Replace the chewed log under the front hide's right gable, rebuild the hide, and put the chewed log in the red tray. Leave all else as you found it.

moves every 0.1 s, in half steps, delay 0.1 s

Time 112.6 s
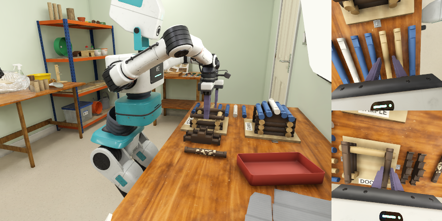C517 R548584495500600501470501405023e510496433 L569596576500600500405500531040e533520641

L500508500
hold
R500500500
L500504500500500500494
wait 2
R500500500498498501517
hold
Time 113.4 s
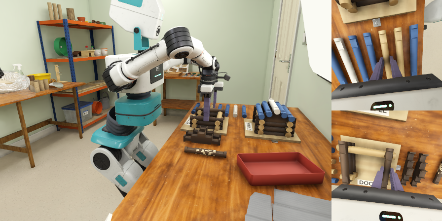C517 R548586495500600501470501405023e511497433 L570598576500600500405500531023e533521641

R500500500500500500500
hold
hold
hold
R500488500 L500492500
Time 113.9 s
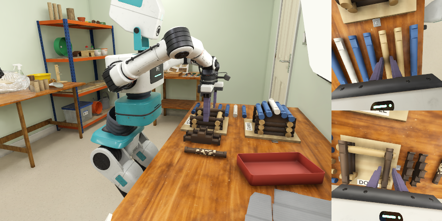C517 R547586495500600500470500404040e511497433 L570598576500600500405500531023e533521641

R500468500 L500472500
R496452484 L500444496
R488446455e463474463 L499422489e501470493
R479460428e450482442 L499416471e512460480
R473486413e444498430 L498426447e528458463
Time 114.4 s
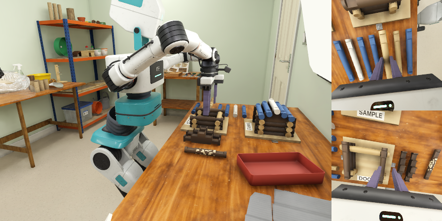C517 R546576489500600500470500404040e506493429 L569585574501600500405501531023e532517641

R472502406e441510429 L495448426
R471504405e437514431 L495470412
R471504405e435518435 L496488405
R472504406e432522438 L497498403
R476506418e442522453 L497500403
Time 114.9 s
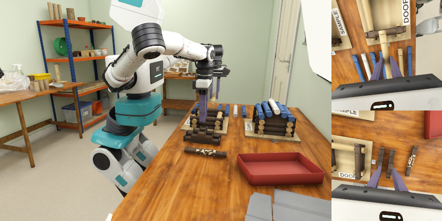C517 R537576463500600501471501404040e488496409 L568574552500600501405500531023e543507625

R483504441 L494500402
R490502467 L495500403
R495500487 L497498403e525488413
L496500405e518488412
L495500408e512494415
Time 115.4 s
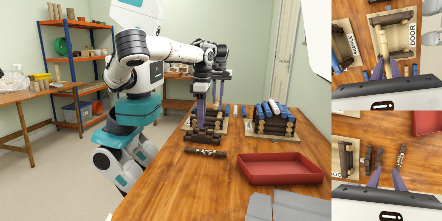C517 R534576451500600500471500404040e478500401 L567574524500600501405500531023e552503600

L497506425e509502430
L498516452e507508456
L500518478e504508482
L501510493
hold
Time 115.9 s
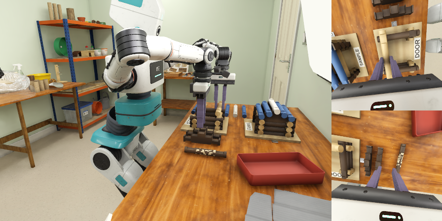C517 R534576451500600500470500404040e478500402 L566577510500600500405500531023e555503584

hold
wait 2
L501508502500498500500
L501518502
L500520500
L500516500
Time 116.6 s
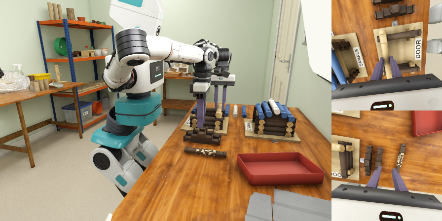C517 R534576451500600500470500404040e478500402 L566579510500600500405500530023e555504584

L500516500
L500516500
hold
L500502500
hold
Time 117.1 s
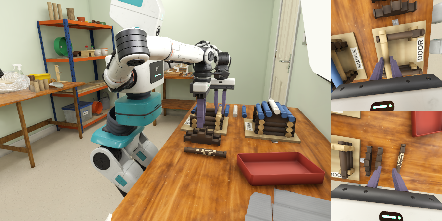C517 R534576451500600500470500404040e478500402 L566583510500600500405500530023e556506584

hold
L500502500499500503517
hold
L500502500500500500500
hold
hold
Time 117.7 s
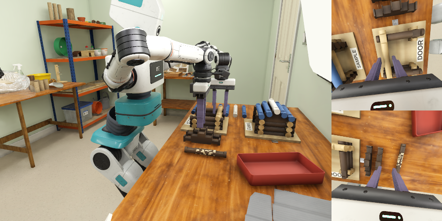C517 R534576451500600500470500404040e478500402 L566584510500600500405500530040e556506584

L500498500
L500486500
L501462502
L498446519e489472522
L493442548e485468548
L489462575e485484575
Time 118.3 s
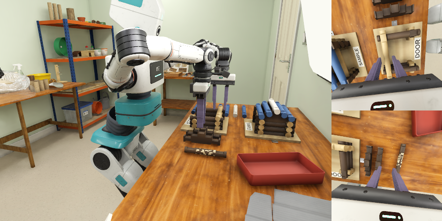C517 R534576451500600500470500404040e478500402 L566576511500600500405500530040e555503586

L488496594e483502594
L486518604e480514600
L486524604e474520601
L486526604e466524596
L486526604e459528595
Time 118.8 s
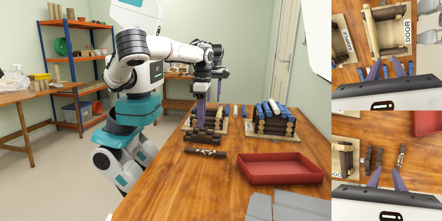C517 R534576451500600500470500404040e478500401 L563575537500600499405500530040e549503611

L486524604e451532593
L487524606e444534587
L488526603
L487524601
L488526585
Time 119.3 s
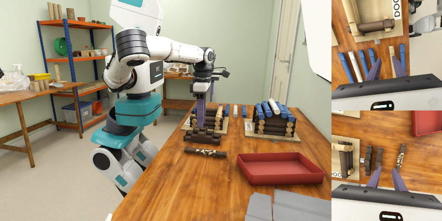C517 R534576451500600500470500404040e478500401 L559582566500600499405500530040e534513638

L492530554
L498526526
L500512509
hold
hold
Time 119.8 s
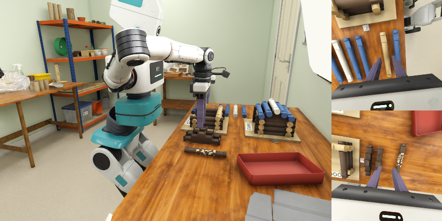C517 R534576451500600500470500404040e478500402 L557588580500600500405500530040e524521647

hold
L502516499
L502534499
L500540500
L500538500500500500479
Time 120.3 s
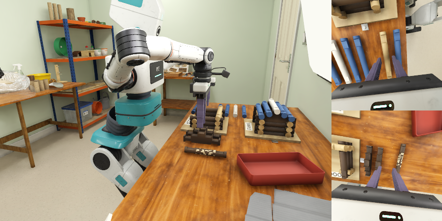C517 R534576451500600500470500404040e478500402 L558593580500600500405500530040e525522647

L500530500
L500520500
hold
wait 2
L500504500500500500494
hold
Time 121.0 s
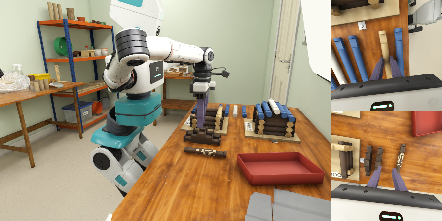C517 R534576451500600500470500404040e478500402 L558598580500600500405500530023e525523647

hold
L500480500
L499452498
L496422488e501472497
L493408474e513460486
L487418448e532454470
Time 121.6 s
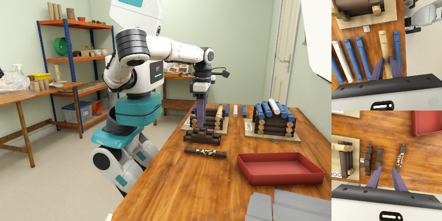C517 R534576451500600500470500404040e478500402 L557585578500600500405500530023e525520647

L478442423e549450450
L475468407e556450435
L473488399e558454425
L471496396e556460417
L469500397e550464409
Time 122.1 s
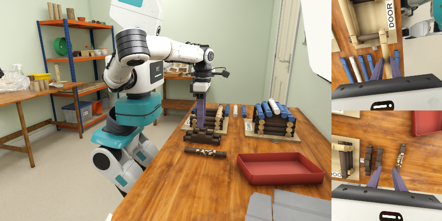C517 R534576451500600500470500404040e478500402 L551574555500600501405500530023e538507631

L471502396e543468404
L471500396e536472400
L471500396497500499500e531478399
L475502403e522484403
L481512429e513494430
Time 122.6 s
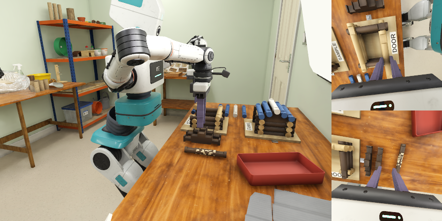C517 R534576451500600500470500404040e478500402 L542574526500600501405500530023e550498602

L490520458
L496514484
L500504496
hold
hold
L501510502
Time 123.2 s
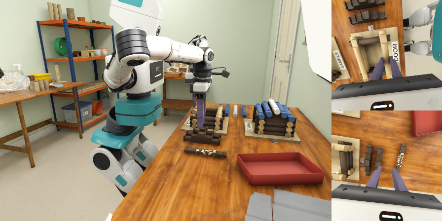C517 R534576451500600500470500404040e478500402 L540577518500600500405500530023e552497591

L501518502
L500520500
L500518500
L500516500
L500516500
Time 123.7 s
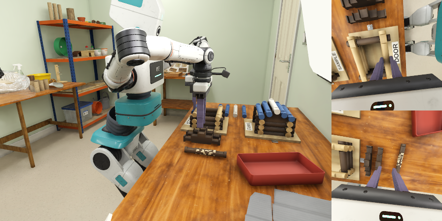C517 R534576451500600500470500404040e478500402 L540581518500600500405500530023e553499590

hold
hold
hold
L500500500500502500517
hold
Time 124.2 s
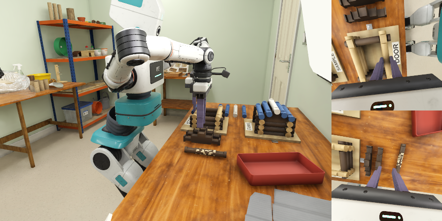C517 R534576451500600500470500404040e478500402 L540583518500600500405500530023e553500590

hold
hold
hold
hold
R504502512 L500490500
R511508535 L501468502
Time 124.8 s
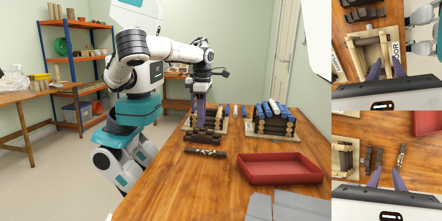C517 R534576451500600500470500404040e478500402 L540583518500600500405500531040e553500590

R518514561 L510452515
R525518584e567484551 L526448538e485482548
R525518584e566484554 L542462559e481494568
R520512564 L551486573e485512580
R511508539 L555504580e483524581
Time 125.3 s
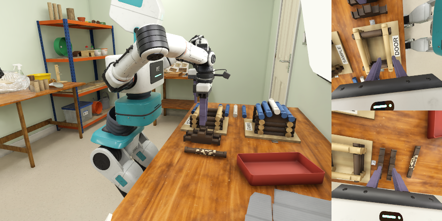C517 R539580468500600500470499404040e493497412 L545572526500600500405500531040e550497600

R504504516 L556508582e480526578
L556508582e478528570
L556506582e475526565
R502500499 L556506582e472526559
L556506582e471522553
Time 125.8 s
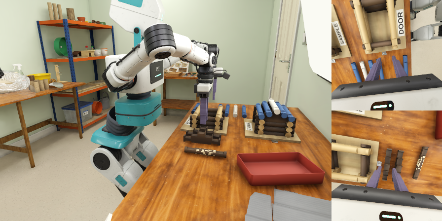C517 R541581473500600500470500404040e496496415 L561574548500600500405500531040e544505622

L556506582
L556506582
L555508580
L554506578
L546506567
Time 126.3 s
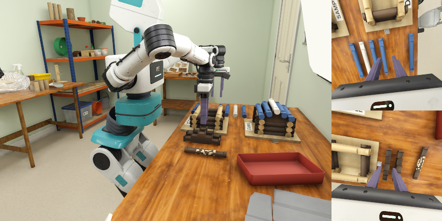C517 R541581473500600500470500404040e496496415 L577576571500600500405500531040e537512635

L534504548
L521502527
L508500512
hold
hold
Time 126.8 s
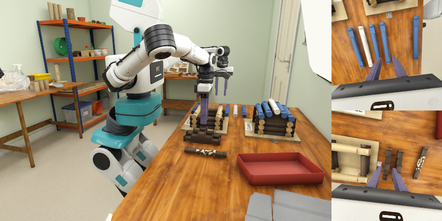C517 R541581473500600500470500404040e496496415 L585577583500600500405500531040e534515638

hold
R500518500
R498536501500502500500
R498546501
R500544500500500500479
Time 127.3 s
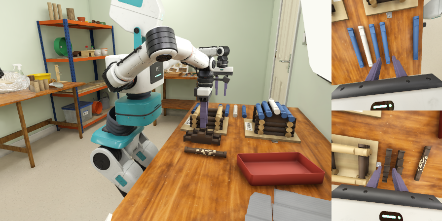C517 R541586474500600500470500405040e497498415 L585576583500600500405500531040e534515638

R500534500
R500520500
R500510500
hold
hold
R500502500500500500495
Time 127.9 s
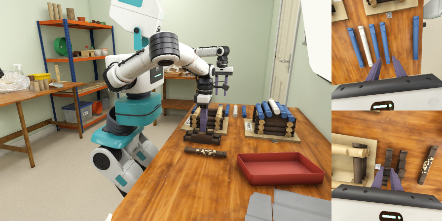C517 R541593473500600500470500405023e500502415 L585576583500600500405500531040e534515638

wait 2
R500478500
R500452500e487478500
R504424507e483464506 Le499492498
R507406519e488458515
R512410541e507460535
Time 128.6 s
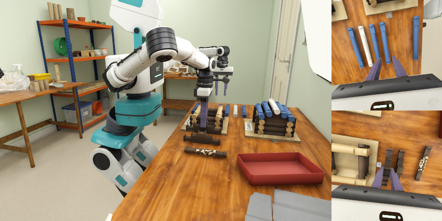C517 R541583474500600500470500405023e497497416 L585577583500600500405500531040e534514638

R520428564e525466552
R525454584e538474570
R530476597e546484580
R532492601e548494585
R532498601e544502585
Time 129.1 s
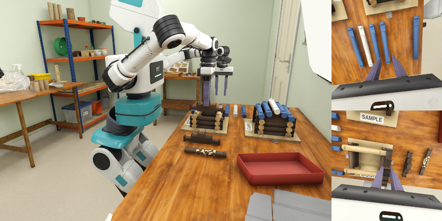C517 R547566493499600500470499405023e505489432 L585576583500600500405500531040e534514638

R532500601e539508588
R532500601e532510592
R531500599e526514594
R528502594e522518590
R521512568e513518565
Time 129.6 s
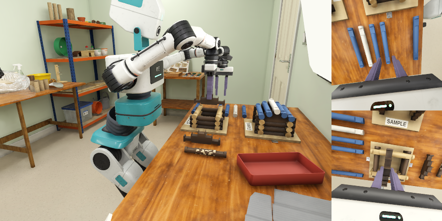C517 R555566521499600500470499405023e515491459 L585577583500600500405500531040e534514638

R513520538
R507514514
R504504503
hold
hold
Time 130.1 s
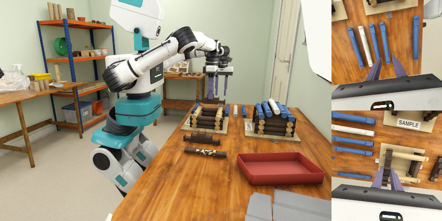C517 R559569531500600500470500405023e518495469 L585576582500600500405500531040e534514638

R500510500
R500518500
R500520500
R500518500
R500518500
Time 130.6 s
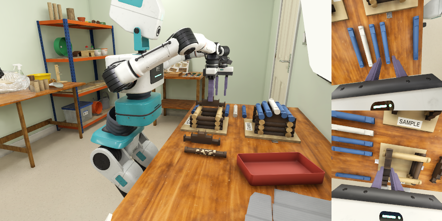C517 R559572531500600500470500405023e519496469 L585576582500600500405500531040e534514638

R500516500
hold
R500502500
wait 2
R500500500500500500517
hold
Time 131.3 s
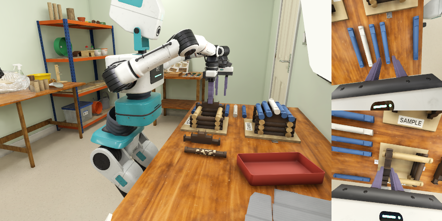C517 R559575531500600500470500405023e519497468 L585576583500600500405500531040e534514638

hold
hold
R500488500
R500466500
R498442492
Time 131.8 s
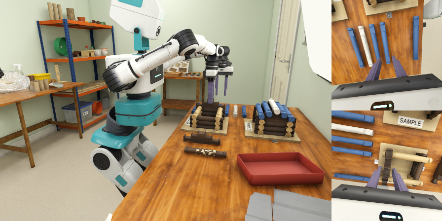C517 R559573531500600500470500405040e519497468 L585576583500600500405500531040e534514638

R494424480
R488440459
R478484431e481474429
R471518409e479484407
R471530405e477496404
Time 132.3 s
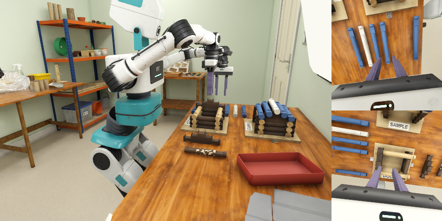C517 R555561519500600500470500405040e515489459 L585576583500600500405500531040e534514638

R472534406e476504409
R472532406e471506414
R471532405e466510416
R472532406e461514419
R472532406e458516423
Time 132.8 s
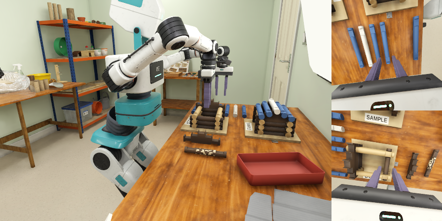C517 R547570493500600501470501405040e506490433 L585577583500600500405500531040e534514638

R472532406e453518425
R470532407e450522429
R471532409e447524433
R475528421e452522446
R481520442
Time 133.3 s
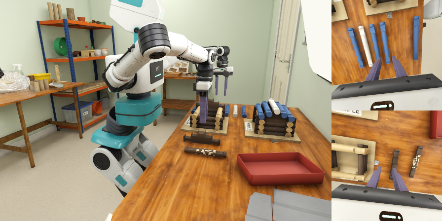C517 R539579467500600501470501405040e492496412 L585576582500600500405500531040e534514638

R492510466
R497504486
hold
hold
R498518501
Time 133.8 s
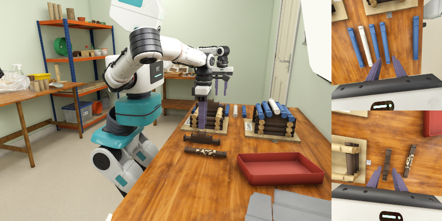C517 R537581461500600500470500405040e487499407 L585576583500600500405500531040e534514638

R498536501
R500544500
R500544500500500500479
R500534500
R500520500
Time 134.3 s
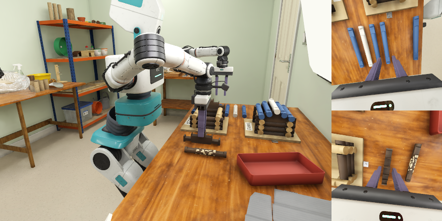C517 R537591461499600500470500405039e489503406 L585576582500600500405500531040e534514638

R501510502
R500506500e501496502
hold
R500506500500500500494
hold
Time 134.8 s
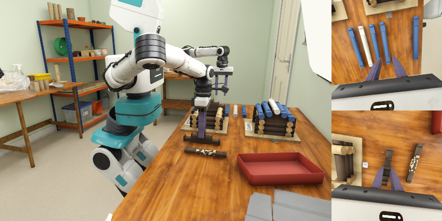C517 R537593461500600500470500405023e490503407 L585576583500600500405500531040e534514638

hold
R500482500 L498512488
R502458504 L493526474
R507436521 L488538463
R512426541e513462529 L488544459
R520432564e529458548 L489540465
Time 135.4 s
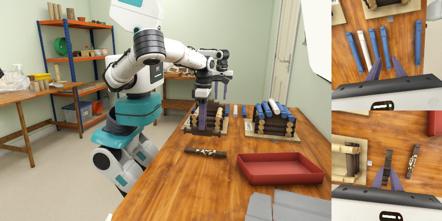C517 R538582464500600500470500405023e489500408 L583583576500600500405500531040e536514636

R526446581e543462561 L492526475
R527454587 L496512488
R527454587 L500504496
R526458586 L500500500500498500500
R525468579
